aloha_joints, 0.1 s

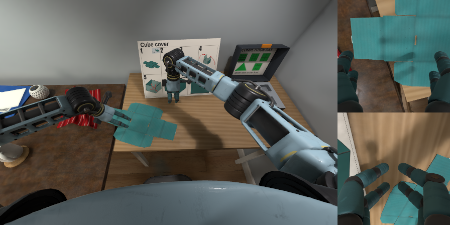R joints 66 8 -69 57 -113 96 44, 532 -54 70, -15 1 -99, -99 0 15, 14, tips 19 -15 131, 19 15 131, -19 15 131, -19 -15 131. L joints 63 69 -83 122 -117 69 -53, 432 242 67, 23 -8 -97, -34 -94 -1, 112, tips 19 71 128, 19 -71 128, -19 -71 128, -19 71 128. Torso joints 670. Base. Head -4 58. Camera 123 -3 596, 53 -4 -85, -7 -100 0
[1.092, 1.206, -1.443, 2.131, -2.041, 1.196, -0.934, 1.00, 0.019, 0.071, 0.128, 0.019, -0.071, 0.128, -0.019, -0.071, 0.128, -0.019, 0.071, 0.128, 1.159, 0.147, -1.203, 0.998, -1.967, 1.683, 0.774, 0.12, 0.019, -0.015, 0.131, 0.019, 0.015, 0.131, -0.019, 0.015, 0.131, -0.019, -0.015, 0.131, 0.670, 0.000, 0.000, 0.000, -0.069, 1.012]

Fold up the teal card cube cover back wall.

[1.092, 1.206, -1.443, 2.131, -2.041, 1.197, -0.934, 1.00, 0.019, 0.071, 0.128, 0.019, -0.071, 0.128, -0.019, -0.071, 0.128, -0.019, 0.071, 0.128, 1.157, 0.152, -1.202, 1.007, -1.966, 1.685, 0.777, 0.12, 0.019, -0.015, 0.130, 0.019, 0.014, 0.131, -0.019, 0.015, 0.131, -0.019, -0.014, 0.131, 0.670, 0.000, 0.000, 0.000, -0.069, 1.011]
